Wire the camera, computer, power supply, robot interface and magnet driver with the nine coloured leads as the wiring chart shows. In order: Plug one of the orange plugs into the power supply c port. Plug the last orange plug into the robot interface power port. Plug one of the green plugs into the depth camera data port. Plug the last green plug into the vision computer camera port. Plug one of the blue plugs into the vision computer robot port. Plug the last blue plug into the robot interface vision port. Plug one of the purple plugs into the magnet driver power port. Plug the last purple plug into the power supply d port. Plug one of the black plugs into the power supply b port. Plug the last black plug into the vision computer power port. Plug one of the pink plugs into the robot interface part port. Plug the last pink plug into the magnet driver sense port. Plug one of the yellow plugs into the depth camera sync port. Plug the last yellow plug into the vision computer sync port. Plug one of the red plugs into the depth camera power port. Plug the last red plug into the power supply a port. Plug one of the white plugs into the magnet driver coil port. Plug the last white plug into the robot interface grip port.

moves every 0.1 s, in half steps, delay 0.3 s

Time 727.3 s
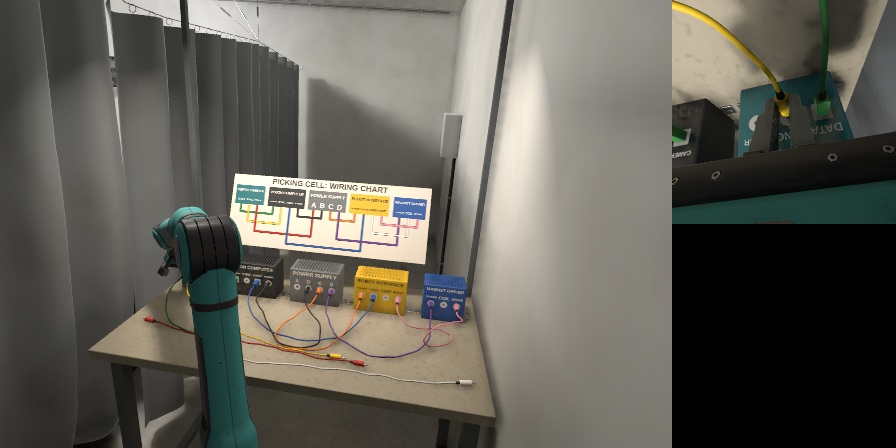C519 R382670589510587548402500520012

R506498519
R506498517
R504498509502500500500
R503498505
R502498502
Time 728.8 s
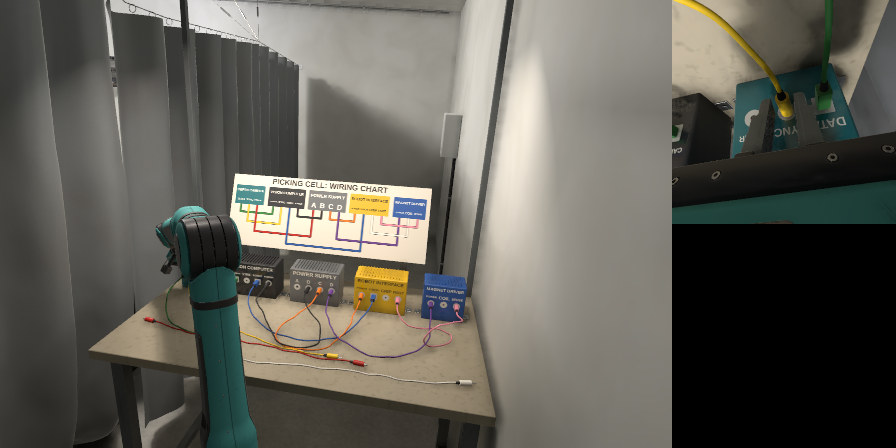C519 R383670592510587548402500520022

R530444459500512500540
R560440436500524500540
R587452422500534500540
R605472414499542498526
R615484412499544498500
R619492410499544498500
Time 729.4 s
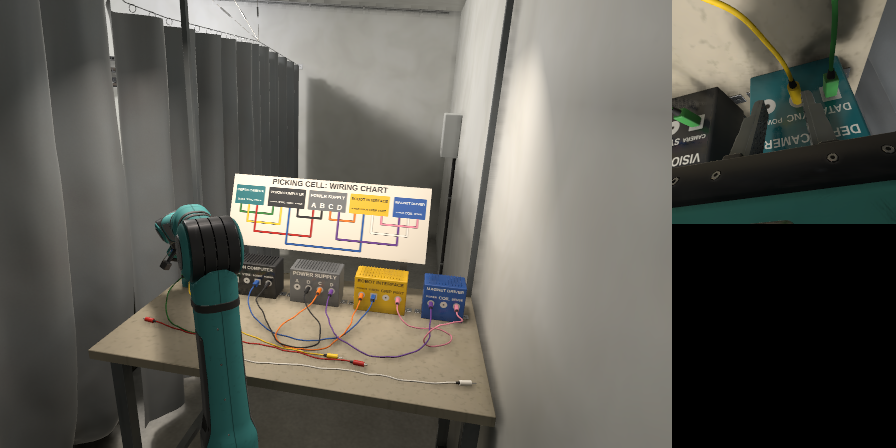C519 R387663587513587547403500526048

R621496410500546500500
R620498411500546500500
R622500411499546498500
R620500410499546498500
R620500410500546497500
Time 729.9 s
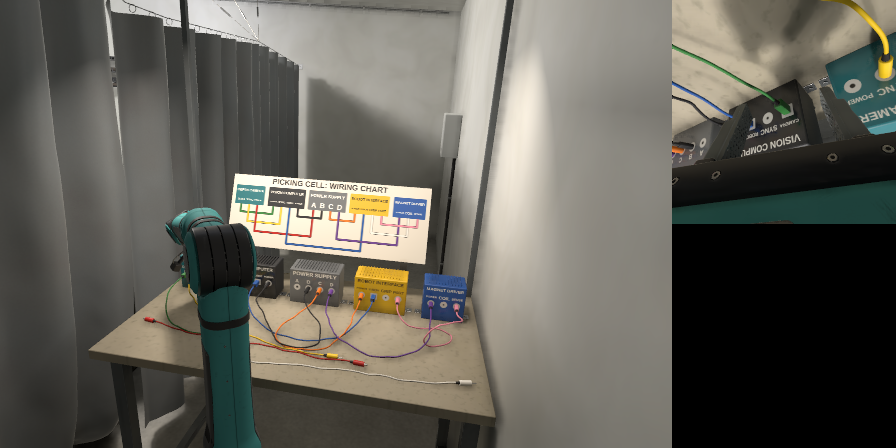C519 R410660569526587542415500553074

R620500408500546497500
R620500409500544497500
R619502408498544499500
R617500409498544499500
R617500408498546499500
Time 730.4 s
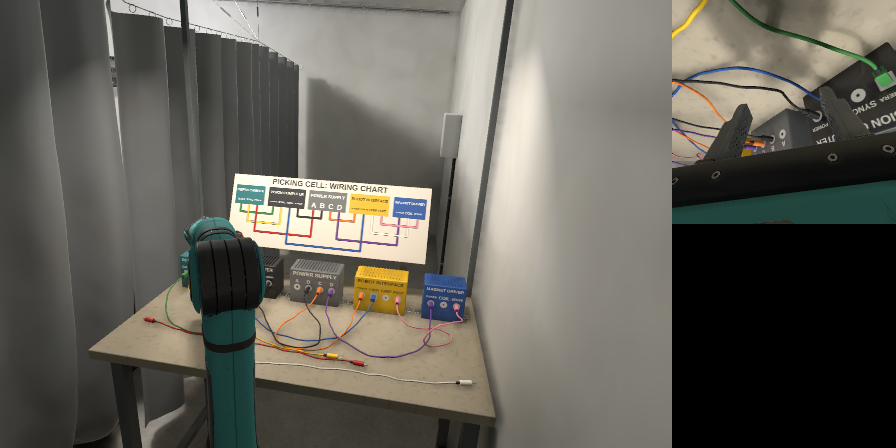C519 R434660551538587532437500578074

R618500409499546497500
R617500409499546497500
R617500408499546497500
R615500406498546499500
R615500407500546498500
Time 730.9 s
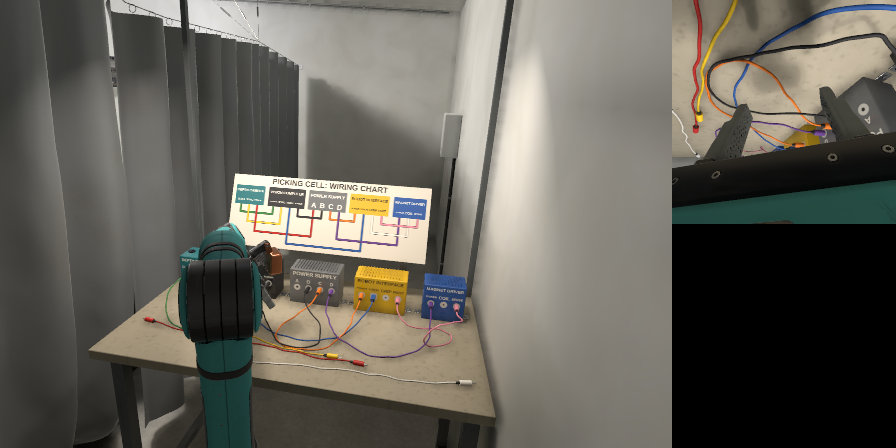C519 R458661533546587518464500593074

R614500408500546498500
R612500410500544498500
R604500416498542498500
R591500426498536498500
R560500449498524498500
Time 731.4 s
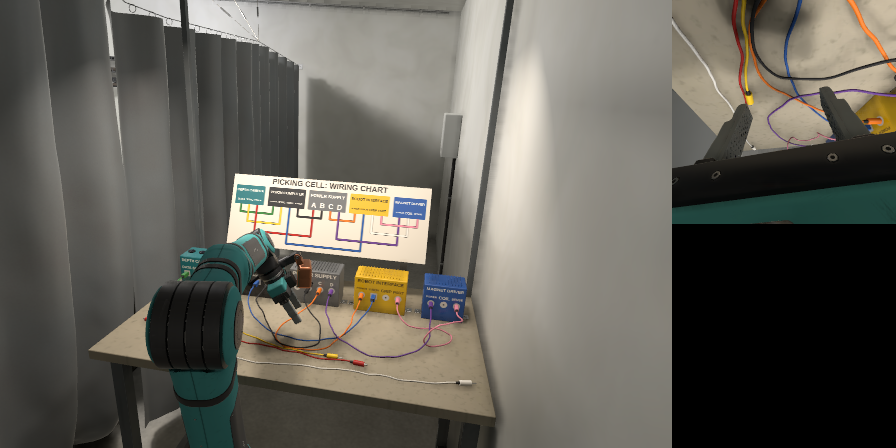C519 R482661515550587502496500600074

R533498472
hold
hold
hold
hold
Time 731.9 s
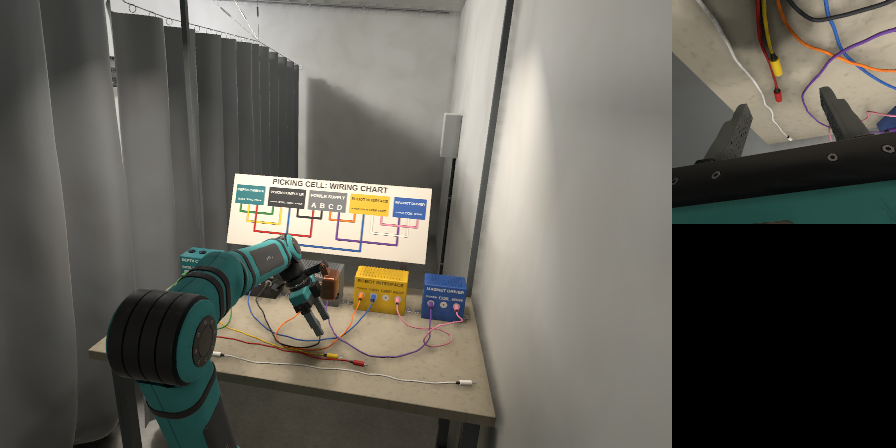C519 R498662502549587491518501598074

R511538492502500500460
R520574486502500500460
R525596483502500500460
R526592487502500500476
R521574490
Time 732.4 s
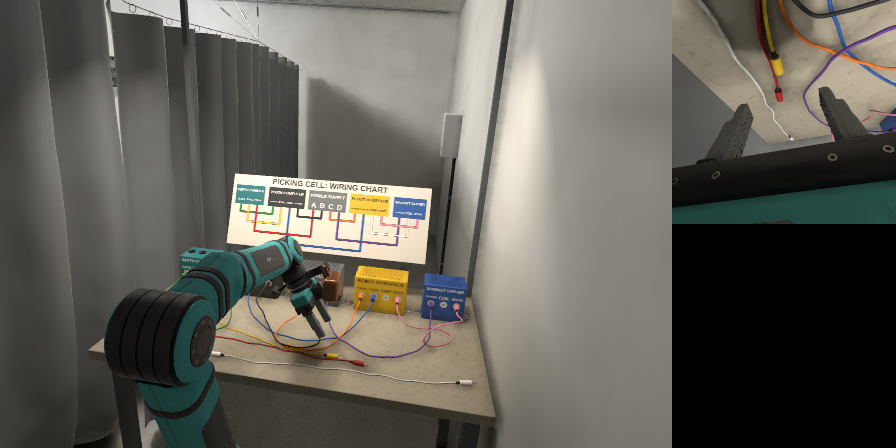C519 R500664501549586491518500598061

R515556493
R509532494
hold
hold
R500498498500500500474
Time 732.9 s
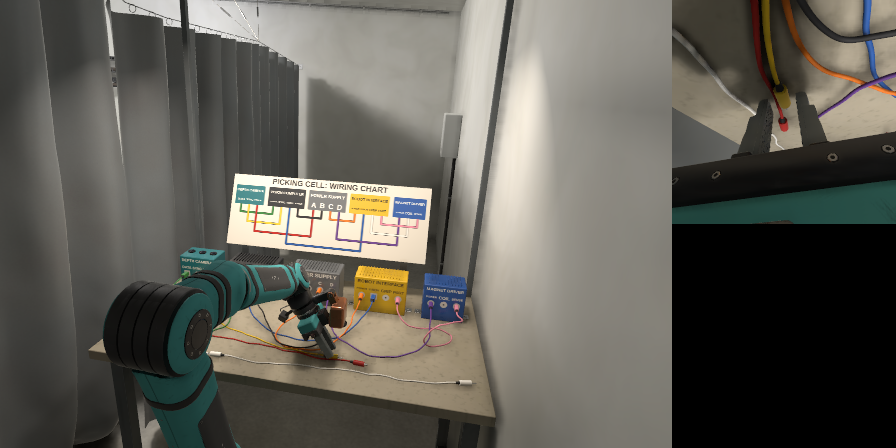C519 R504681499549586491518500598026

hold
hold
hold
hold
hold
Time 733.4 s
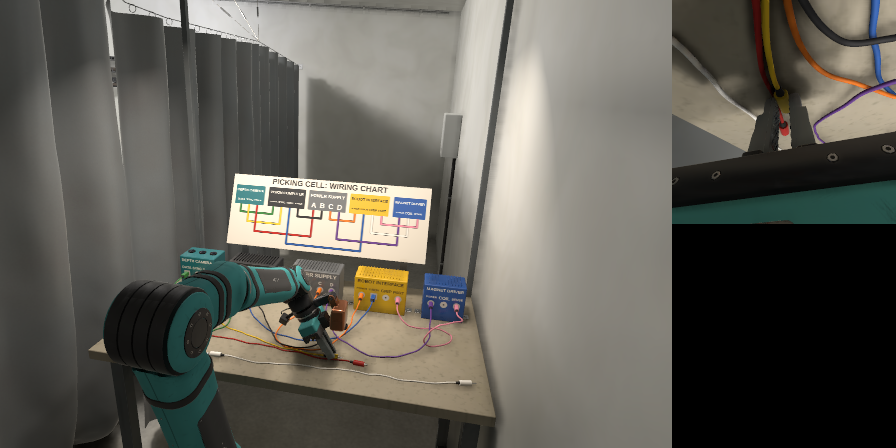C519 R505682499549586491518500598012

R496470503500494500500
R491442508500486500500
R472420525500472500500
R452418542500462500500
R431430562500454500500
R418446571500452500500
R409462579500450502500
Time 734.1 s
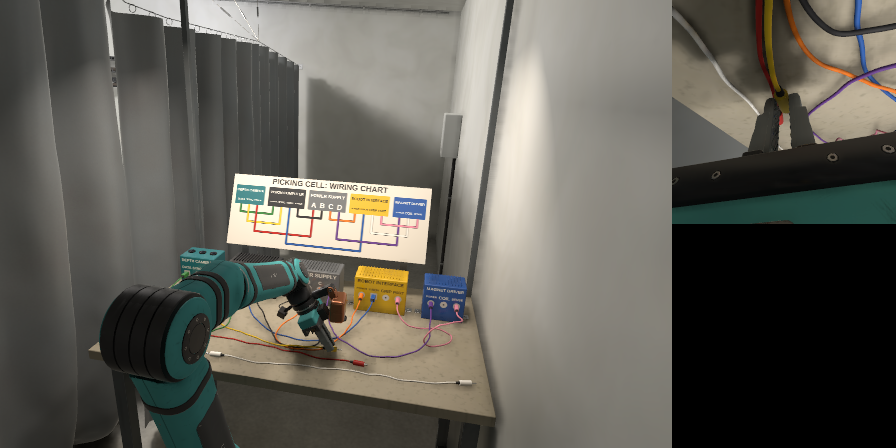C519 R503675500550586494511500599012

R405476581502450502500
R402484584502450502500
R401492584502450500500
R399496585500450500500
R398498583501448503500
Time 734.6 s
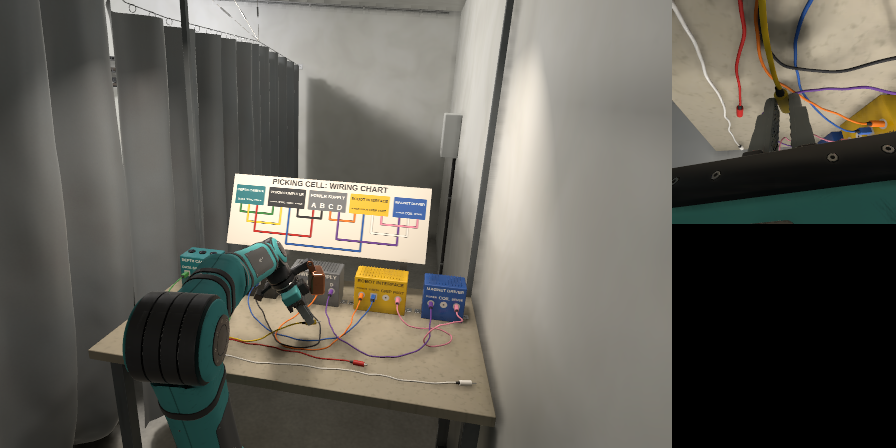C519 R487664515549586511478500598012

R398502583501448503500
R399504583501450503500
R397504583502450501500
R398504583502450501500
R398504583502450501500
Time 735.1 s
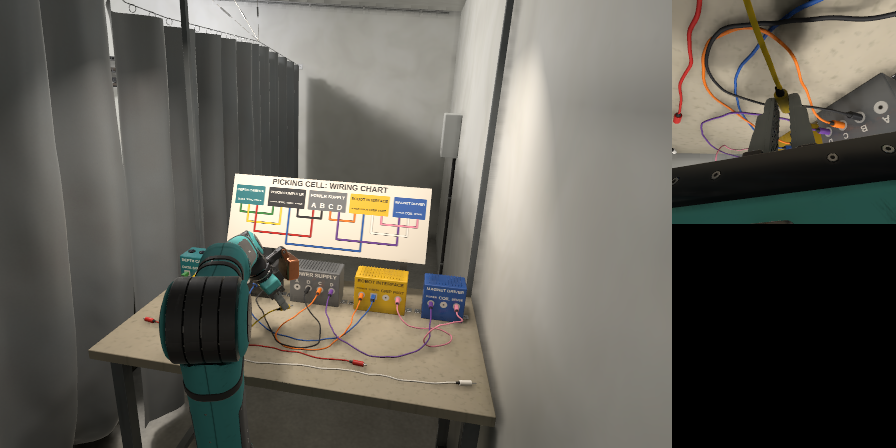C519 R466663532542586527445501583012

R400504584501450501500
R400508586501450502500
R404508588501450502500
R411512594500450500500
R422514596501450502500
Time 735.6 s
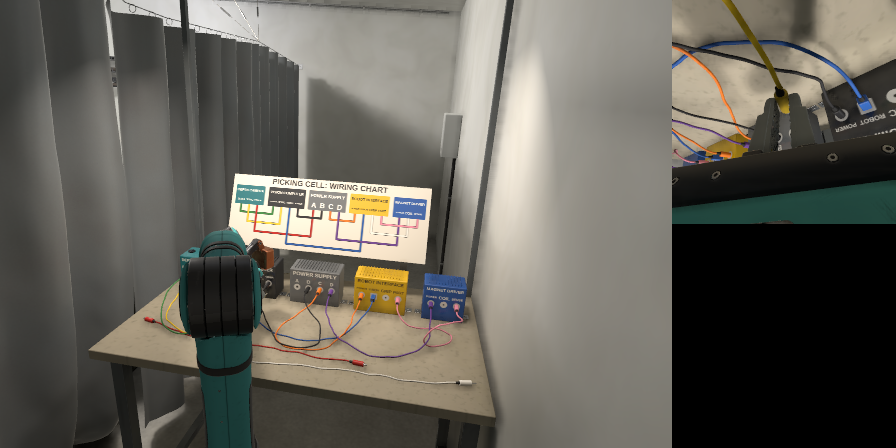C519 R446664550530586540419501559012

R447520592501458502500
R473520578501468502500
R493516552
hold
hold
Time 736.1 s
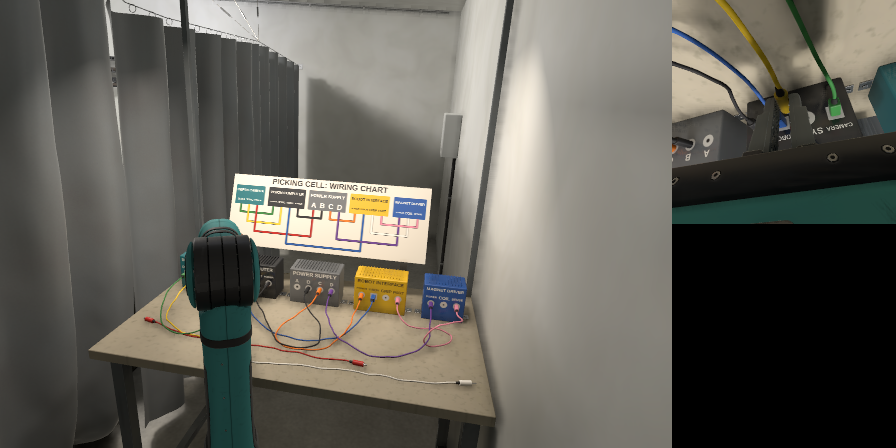C519 R428667569515587548404501528012

hold
hold
R504498507
R506496517500498500500
R507496523
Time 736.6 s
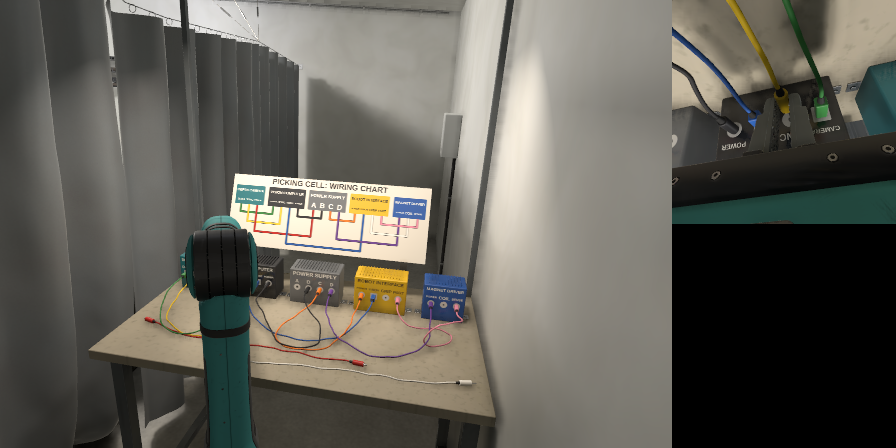C519 R427669576511587549402500521012

R505498522
R504498520
R504498518
R504496518
R504498520
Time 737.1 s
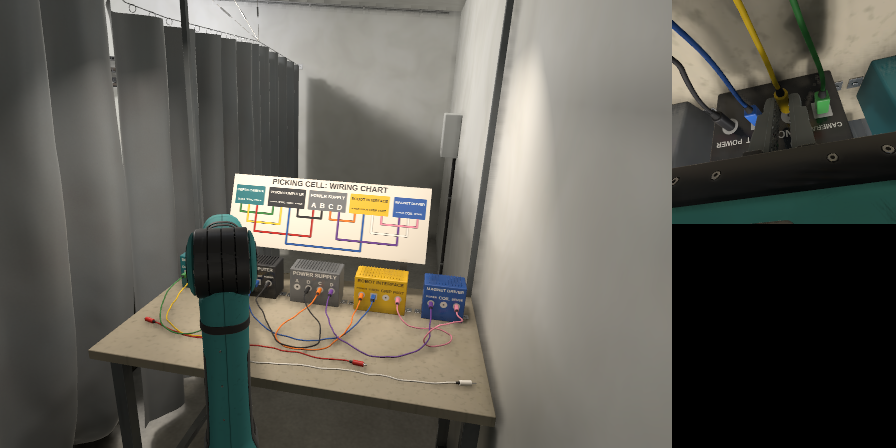C519 R428669579510587549402500520012

R504498522
R504498522
hold
hold
R503498505
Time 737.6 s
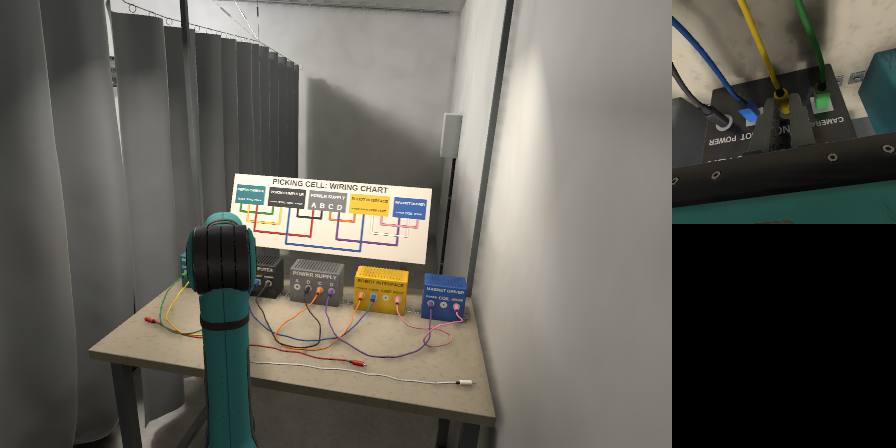C519 R428669582510587548402500520012

R502498502
R502498498
R501498494
hold
hold
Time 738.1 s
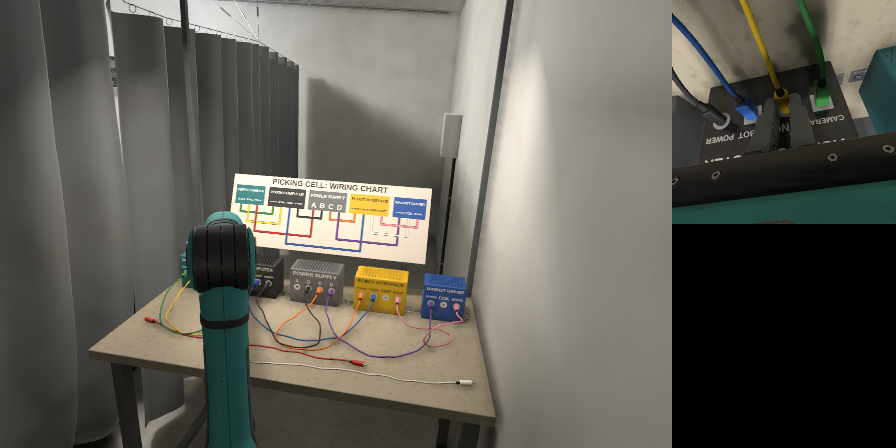C519 R428669583510587548402500520012

R501498496500500500510
hold
hold
hold
R499492496
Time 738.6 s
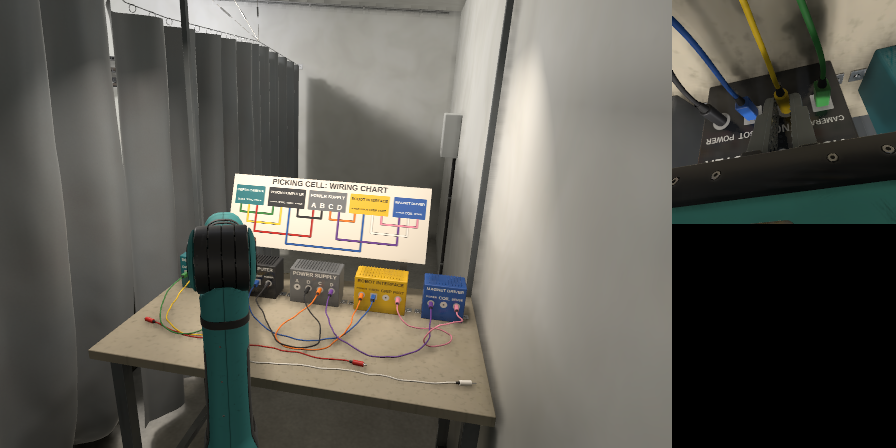C519 R429669583510587549402500520022

R491472484500494500500
R478448472500486500500
R461444459500474500500
R449454452500464500537
R439472450500456500500
R434482449500454502500
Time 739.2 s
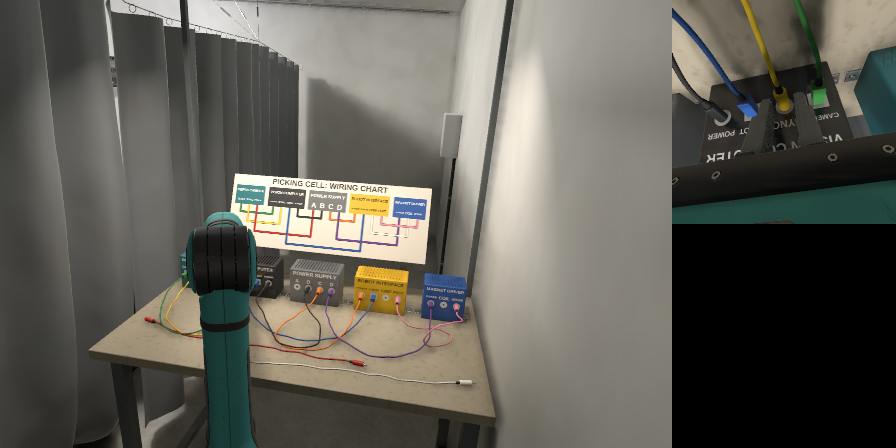C519 R427666581509587549401500517022

R431490449500452502500
R429494446500452502500
R430496447500452500500
R428498448500452500500
R429500446499452502500
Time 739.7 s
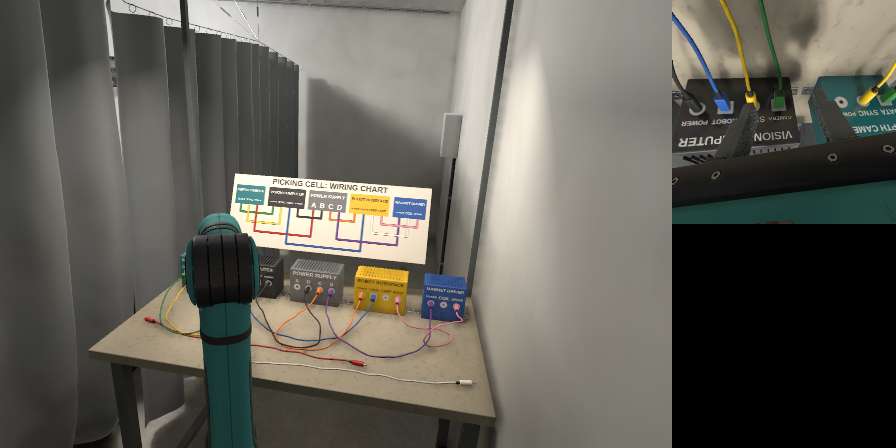C519 R415660571494587550401500488059

R429504447499452502500
R430506445499452502500
R428508447499452502500
R430510445499452502500
R431514446499450502500
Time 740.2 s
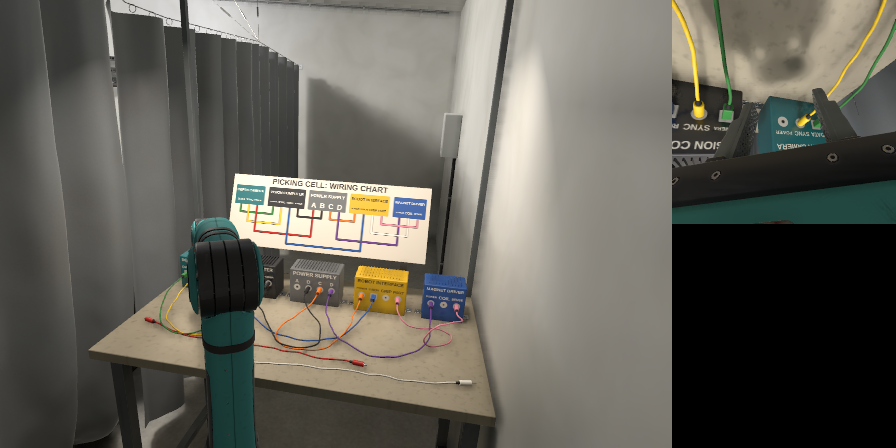C519 R400660560478587545410501456059

R432518444499450502500
R432522447500452500500
R435526446500452500500
R436530449498452501500
R438532449498452501500
